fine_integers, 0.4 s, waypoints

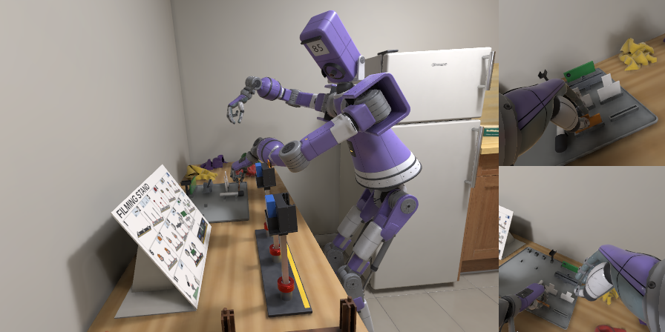R 528 -292 1161, 0 25 -97, 100 0 -1, 12, tips 15 34 124, 23 61 126, 6 60 125, -10 41 66. L 537 -193 874, 8 -26 -96, -100 2 -9, 5, tips 15 -37 125, 23 -58 125, 6 -56 126, -10 -40 66. Base. Camera 527 1127 1283, -3 -97 -25, -100 5 -6
52808,-29176,116091,-20881,-20774,-2636,1169,1507,3381,12426,2346,6056,12558,603,6043,12529,-1008,4054,6608,53686,-19304,87416,20846,-21486,3751,497,1540,-3707,12468,2347,-5821,12540,619,-5588,12582,-1009,-4023,6625,0,0,0

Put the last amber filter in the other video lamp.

52807,-29174,116086,-20880,-20774,-2635,1186,1506,3391,12426,2345,6087,12562,601,6034,12528,-1010,4049,6544,53685,-19307,88045,20844,-21488,3749,0,1538,-4060,12437,2349,-5155,12544,634,-5153,12504,-1035,-4022,6649,0,11,1
